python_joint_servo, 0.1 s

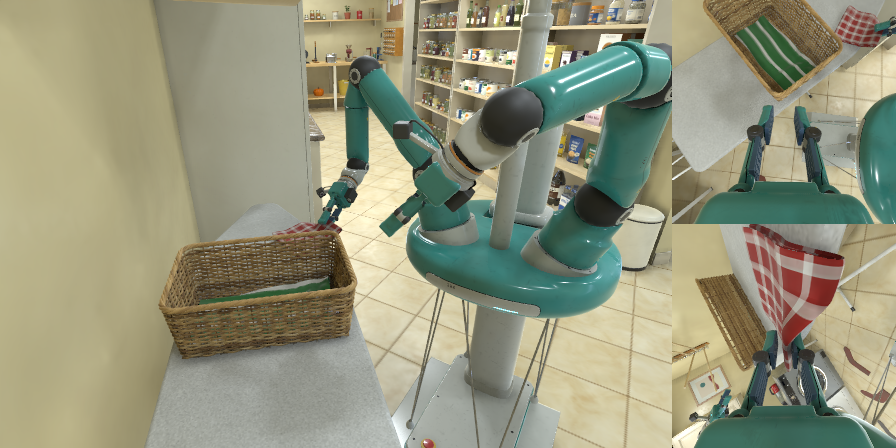R joints 101 18 140 74 65 -77, 207 -456 919, 86 7 -50, -50 17 -85, 16. L joints -24 32 79 20 58 -70, 519 -75 1145, 6 -64 -77, -100 -9 0, 27. Torso joints 556. Camera 1051 191 1426, -73 -53 -43, -58 82 -3
right.servo_j([1.768, 0.312, 2.444, 1.298, 1.127, -1.336])
right.gripper.move(0.016)
left.servo_j([-0.423, 0.566, 1.384, 0.342, 1.016, -1.228])
left.gripper.move(0.027)
torso.move(0.556)

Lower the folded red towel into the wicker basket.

right.servo_j([1.762, 0.235, 2.451, 1.271, 1.146, -1.261])
right.gripper.move(0.008)
